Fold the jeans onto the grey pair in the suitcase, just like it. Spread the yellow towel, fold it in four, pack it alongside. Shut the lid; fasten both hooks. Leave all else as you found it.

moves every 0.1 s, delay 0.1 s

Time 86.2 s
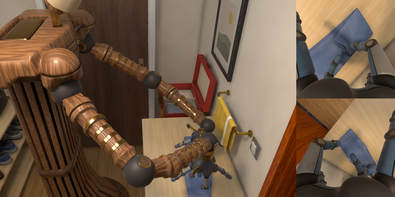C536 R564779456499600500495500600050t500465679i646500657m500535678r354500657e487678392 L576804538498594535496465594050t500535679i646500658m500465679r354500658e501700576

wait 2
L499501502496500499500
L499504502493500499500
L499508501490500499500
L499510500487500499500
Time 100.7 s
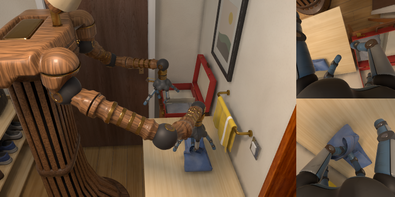C536 R564787519500599487495513599006t500493676i616500677m501519677r379500675e512686441 L520775630500600500446500584050t500535679i646500658m500465679r354500658e425716672

R498505523498500499500e505501530 L496499508
R498505522497500499500e505500533 L496498507
R498506522497500499500e503503533 L496499506
R497507522497500499500e502503534 L496499505
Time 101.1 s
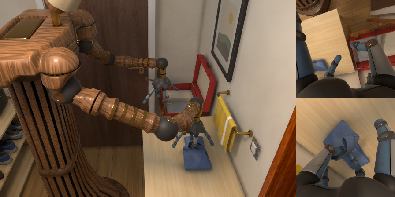C536 R564790529500598483495517598006t500493676i616500677m501519677r379500675e514687454 L519775634500600500446500584050t500535679i646500658m500465679r354500658e422715673

R498507521497500499500 L496499504
R498507521497500500500 L497499504
R497508522498500500500 L497499503
R497509522498500499500 L497499503
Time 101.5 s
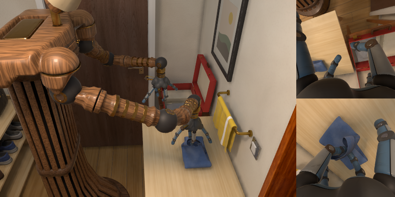C536 R563793539500598478495522597006t500493676i616500677m501519677r379500675e514688468 L518775636500600500446500584050t500535679i646500658m500465679r354500658e421715674

R498510520498500499500 L497499502
R498511519498499499500 L497499501
R498512519498499499500 L497499501
R497513519498500499500 L498499501
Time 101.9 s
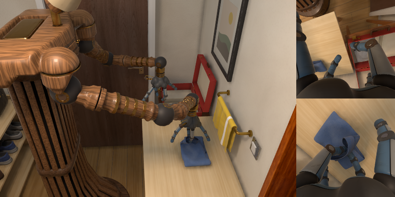C536 R563799549500597474495526597006t500493676i616500677m501519677r379500675e512691482 L517775638500600500446500584050t500535679i646500658m500465679r354500658e419715674

R497513517498500499500 L498498501
R498512515498500499500
R499509512
R498506509499500499500
